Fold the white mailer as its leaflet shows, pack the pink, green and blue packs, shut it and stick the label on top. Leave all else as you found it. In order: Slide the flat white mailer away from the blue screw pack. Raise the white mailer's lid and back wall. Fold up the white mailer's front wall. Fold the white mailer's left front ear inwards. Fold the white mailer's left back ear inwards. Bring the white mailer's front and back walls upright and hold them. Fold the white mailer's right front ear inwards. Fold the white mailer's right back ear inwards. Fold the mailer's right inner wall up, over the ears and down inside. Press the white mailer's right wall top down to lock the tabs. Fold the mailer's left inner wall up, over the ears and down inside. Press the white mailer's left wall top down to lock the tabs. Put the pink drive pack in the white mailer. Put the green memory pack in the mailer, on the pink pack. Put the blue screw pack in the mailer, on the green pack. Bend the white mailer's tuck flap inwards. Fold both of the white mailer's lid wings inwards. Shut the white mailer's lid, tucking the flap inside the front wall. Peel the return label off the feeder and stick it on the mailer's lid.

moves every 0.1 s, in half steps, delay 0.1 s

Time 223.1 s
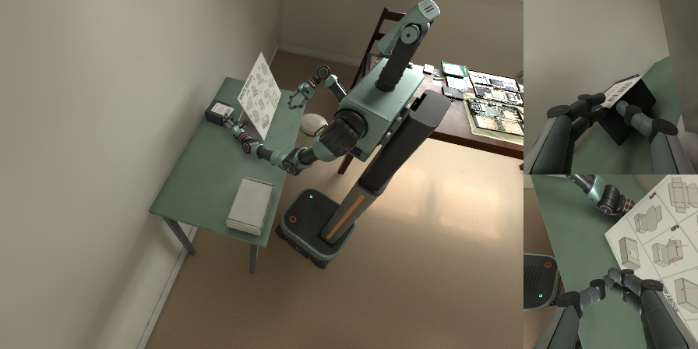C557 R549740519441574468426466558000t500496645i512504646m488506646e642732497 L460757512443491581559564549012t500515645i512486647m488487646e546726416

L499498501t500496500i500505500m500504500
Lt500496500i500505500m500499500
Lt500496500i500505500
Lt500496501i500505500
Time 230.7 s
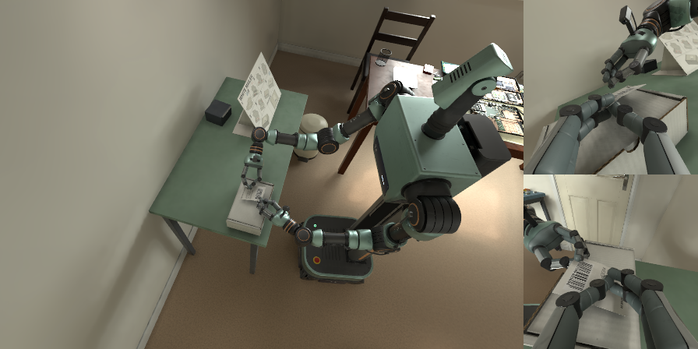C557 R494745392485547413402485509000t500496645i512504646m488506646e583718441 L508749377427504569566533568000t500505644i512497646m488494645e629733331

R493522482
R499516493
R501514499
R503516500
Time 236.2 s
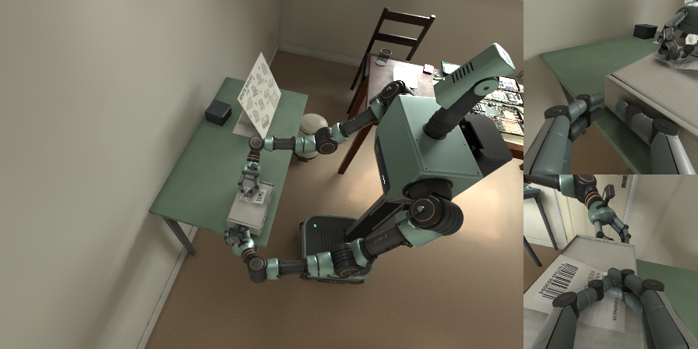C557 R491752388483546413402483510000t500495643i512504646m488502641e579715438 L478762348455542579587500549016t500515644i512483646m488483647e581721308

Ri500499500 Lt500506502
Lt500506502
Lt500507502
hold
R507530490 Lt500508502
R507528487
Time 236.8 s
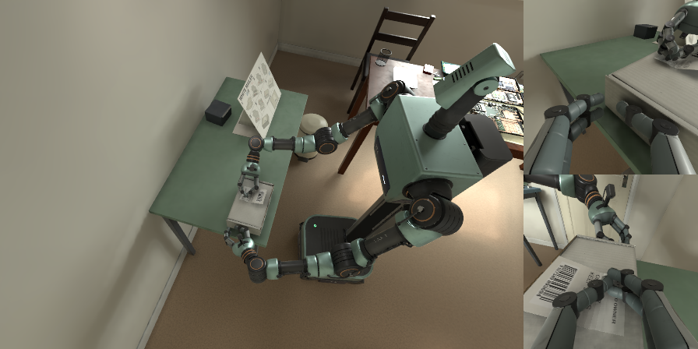C557 R491752387484546413402483509000t500495643i512503646m488502641e578714438 L478762348455542579587500549016t500516645i512483646m488483647e581721308

R507528484 Lt500508503
R507528482 Lt500508503
R508528480m500507506 L501502504t500509503
R507526479t500508496i500494497m500502504
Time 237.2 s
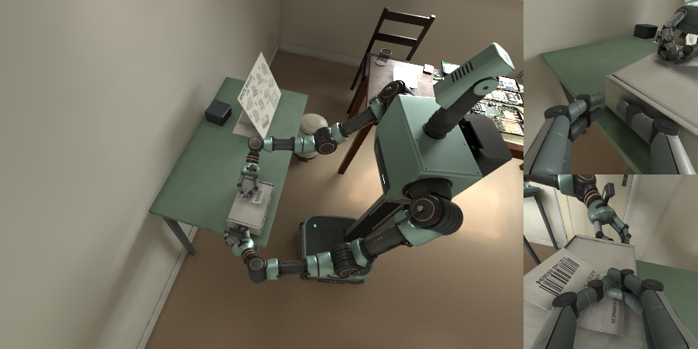C557 R490752386484547413402483509000t500494644i512503646m488501640e578714437 L478762348455543579587500549017t500517645i512483646m488483647e581721308

Rt500515492i500488494m500496502
R508526483t500518490i500486493m500493500 Lt500510503
Rt500517491
Rt500517491 Lt500510503
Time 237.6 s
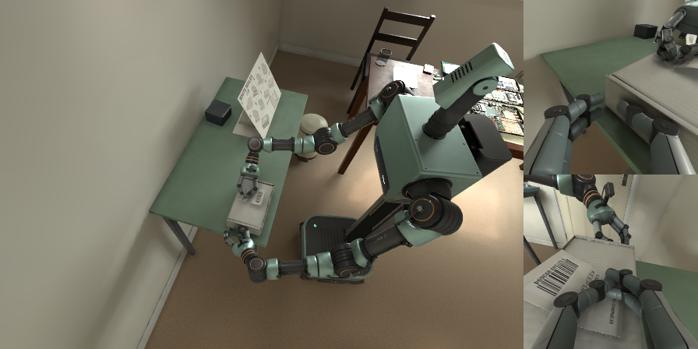C557 R490752386484547413402483509000t500497642i512501645m488500639e578714437 L478762348455543579587500549017t500517645i512483646m488483647e581721308

hold
R510524490m500493501 Lt500511503
R508520494
R507516496t500517491i500487493
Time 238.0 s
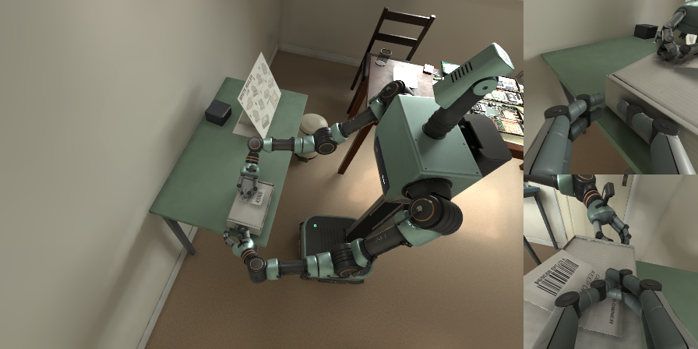C557 R490752386484547413402483509000t500498643i512501645m488500640e578714437 L478762348455542579587500549017t500517645i512483646m488483647e581721308

R508514497
R508510497 Lt500511502
R507506496m500492498
R506504497
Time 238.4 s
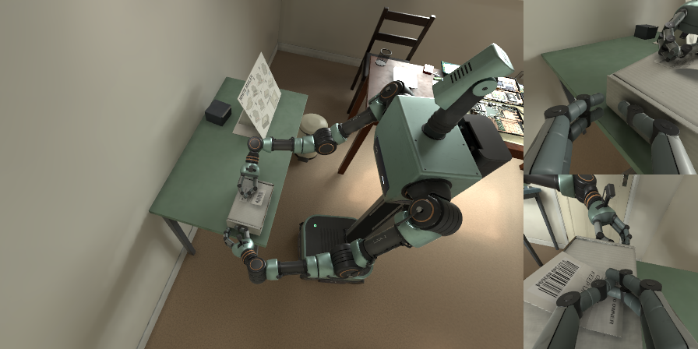C557 R490752386485547413402484509000t500498643i512501645m488500642e578714437 L477762348455542579587500550019t500519646i512483646m488483647e581721308

R507500499
R506494500t500514492i500489495m500494499 Lt500509502
R503490500t500508496i500494497m500499501 Lt500506501
R503482500t500501499i500499500m500504503 Lt500502501
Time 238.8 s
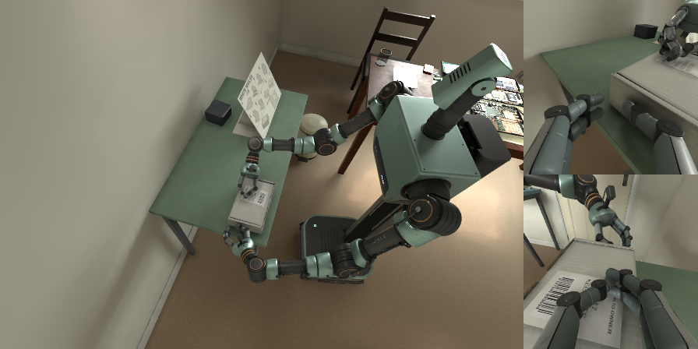C557 R490752385485547413402485509000t500498644i512502645m488500643e579715437 L478763349455542579587500549026t500526647i512483646m488483647e582721308

R504476501t500499500i500501500m500506503 Lt500499500
R504484501t500499500 Lt500497500
Lt500495499
Rm500505502 Lt500494499
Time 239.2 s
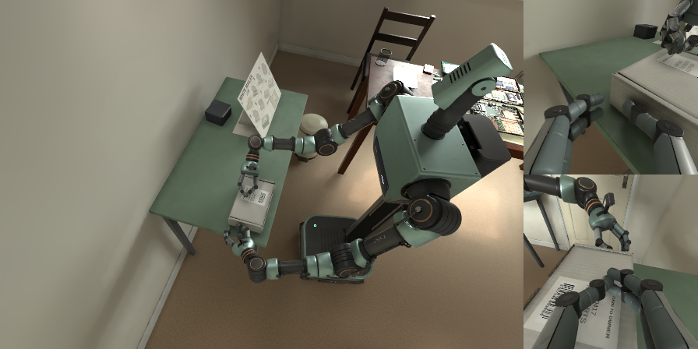C557 R491748385485547413402485509000t500496645i512503646m488502644e579715436 L478763349455542579587500549025t500525647i512483646m488483647e582721308

Rt500500499 Lt500495499
R504498501i500501500 Lt500496499
R514498506500500503500t500494501i500506501m500507502 Lt500498499
R526500508500498503500t500484502i500515502m500514502
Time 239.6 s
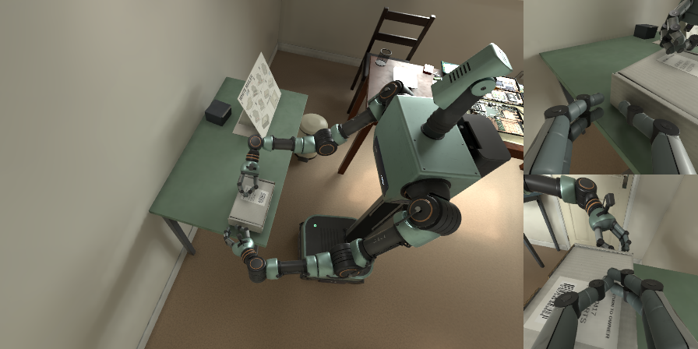C557 R491748386485547413402484509000t500496644i512504646m488506645e579715436 L478763349455542579587500549019t500519646i512483646m488483647e582721308

R531500511501498504500t500480501i500519501m500518501
R531500511500498506500t500482500i500517500m500515500
R531502511500498506500t500490500m500509500
R531500511501496504500t500496500m500503500
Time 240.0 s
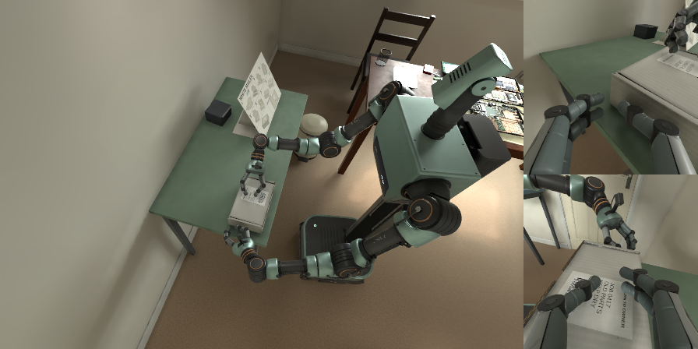C557 R497749388484547413402481507031t500475645i512522647m488524647e585719437 L478763349455542579587500549019t500518645i512483646m488483647e582721308

R530500510501496504500i500502500
R530502510
R526508508499498504500
R520514508t500501500i500499500
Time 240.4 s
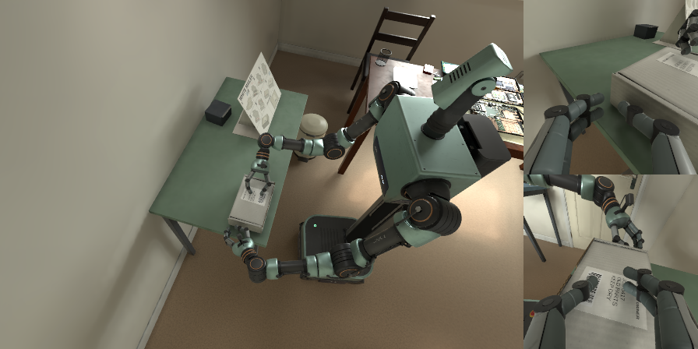C557 R503749390485547413402479505035t500473645i512525647m488525647e591723438 L478763349455542579587500549019t500518645i512483646m488483647e582721308

R510520504m500499500
R504522501
R503520500
R501520501
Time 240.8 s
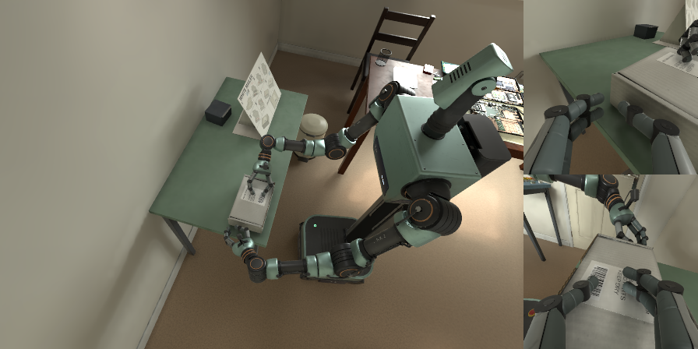C557 R504753390485546412403477505033t500475645i512525647m488524647e593724438 L478763349455542579587500549019t500518645i512483646m488483647e582721308

R500520503503500500500t500499501
hold
hold
R501494504t500488502i500509500m500509500 L498492484t500509500i500491500m500491500
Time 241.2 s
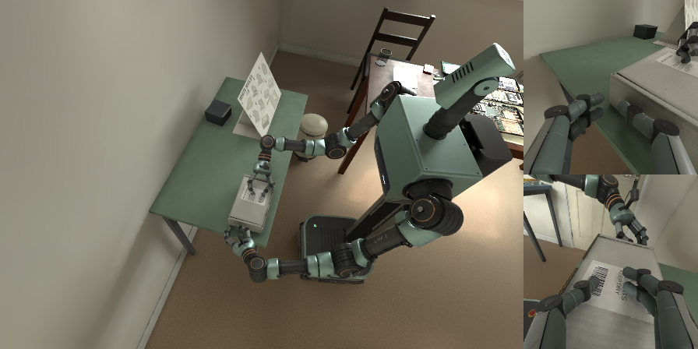C557 R505753390485545412403477505032t500476645i512525647m488525647e592724439 L478762349455542579587500549019t500518645i512483646m488483647e582721308

R503470511t500477501i500516500m500520500 L500484469t500517500i500483500m500483500
R510448535t500475500 L504478462m500484500
R519440561t500490499m500510499 L508474460
R527448578t500500499m500502499 L510474462
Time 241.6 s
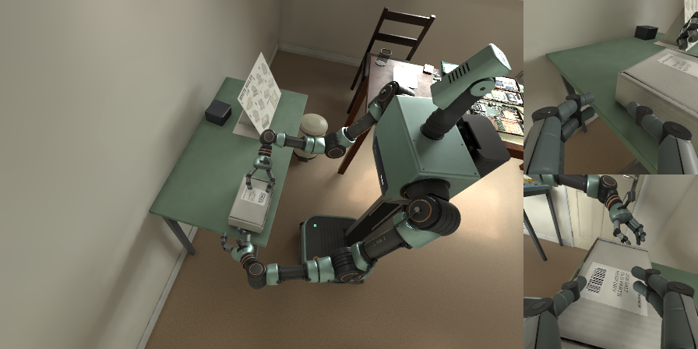C557 R505746395485547413403478505069t500454646i512538647m488542647e594725440 L478760342455542579587500549048t500533646i512468646m488468647e582721304

R527456583t500504500m500499500 L507476465
R523462585t500503500i500501500 L505480463
R519466578 L503480466
R513478547 L503486477
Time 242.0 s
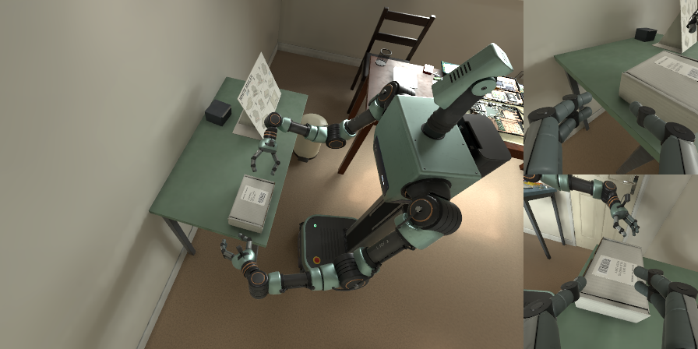C557 R510737413485547413403477505067t500457646i512540647m488542647e597725455 L479755334455542579587500549053t500535645i512466646m488466647e583719298

R507490516
hold
hold
hold
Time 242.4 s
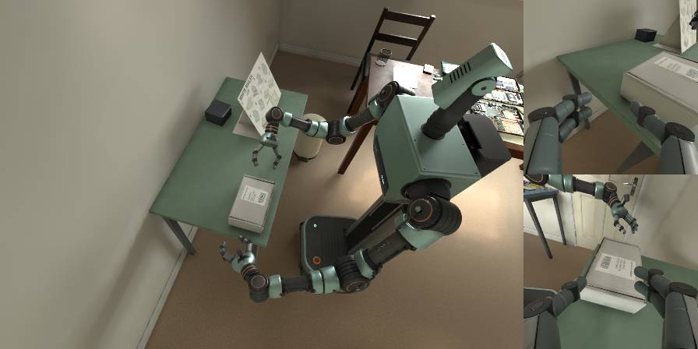C557 R511735417485547413403477505067t500457645i512540647m488542647e598724460 L479754332455542579587500549053t500535645i512466646m488466647e583719296

L501498501
hold
hold
hold
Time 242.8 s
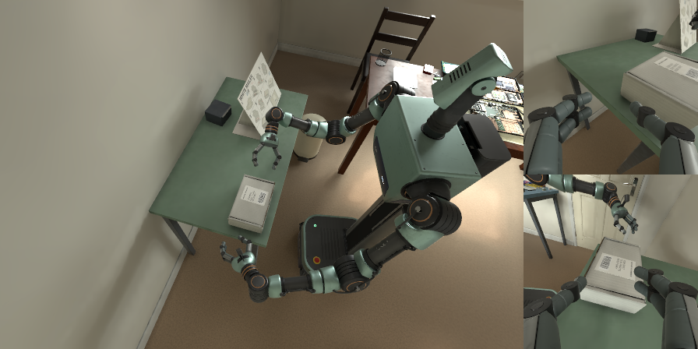C557 R511735417485547413403477505067t500457645i512540647m488542647e598724460 L479754332455542579587500549053t500535645i512466646m488466647e583719297

hold
hold
hold
hold
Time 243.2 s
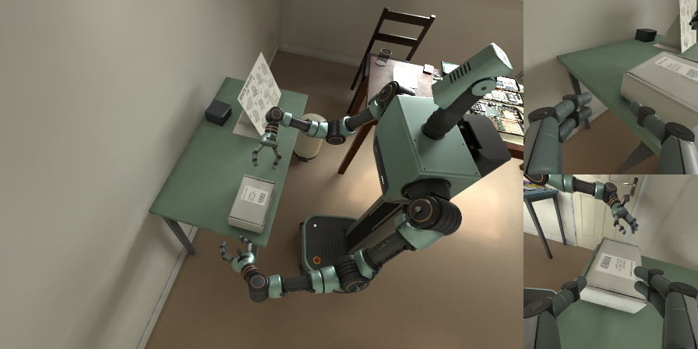C557 R511735417485547413403477505067t500457645i512540647m488542647e598724460 L479754332455542579587500549053t500535645i512466646m488466647e583719297

done
